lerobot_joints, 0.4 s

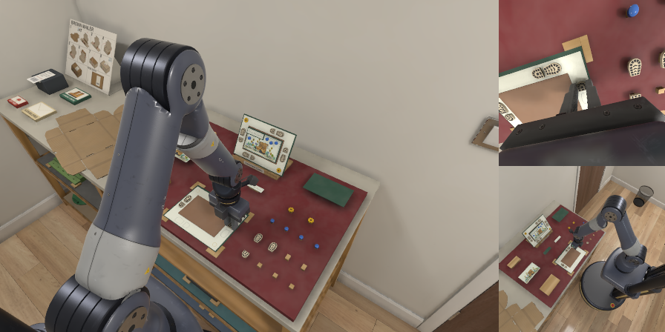R joints -10 47 104 0 28 11, 439 67 36, 1 0 -100, -1 -100 0, 18. Torso joints 545. Base. Camera 61 -285 764, 58 43 -69, 59 -81 -1
{"j1.pos": -10.0, "j2.pos": 47.3, "j3.pos": 104.0, "j4.pos": -0.2, "j5.pos": 28.1, "j6.pos": 10.6, "grip.pos": 16, "t1.pos": 545.4, "forward.pos": 0.0, "left.pos": 0.0, "turn_left.pos": 0.0}

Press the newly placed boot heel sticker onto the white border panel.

{"j1.pos": -10.0, "j2.pos": 47.1, "j3.pos": 104.1, "j4.pos": -0.3, "j5.pos": 28.4, "j6.pos": 10.7, "grip.pos": 29, "t1.pos": 545.5, "forward.pos": 0.0, "left.pos": 0.2, "turn_left.pos": 0.0}
